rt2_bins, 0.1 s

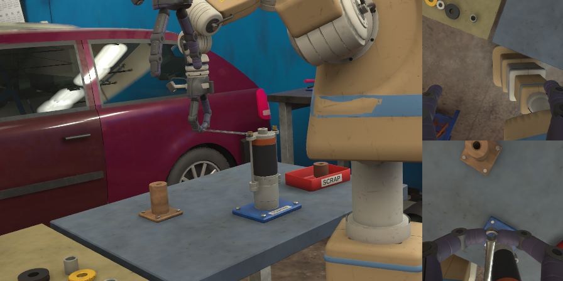R 473 -160 225, 0 0 -100, 10 -100 0, 10, tips 0 -15 130, 0 12 130. L 301 241 426, 0 0 -100, 0 -100 0, 126, tips 0 75 146, 0 -74 147. Base. Camera -159 1047 470, 44 -88 -19, -90 -43 -7

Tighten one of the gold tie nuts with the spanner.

0 128 121 128 128 128 114 255 128 128 128 128 128 128 128 128 128 128 128 128 0 128 128 128 128 128 128 128 128 128
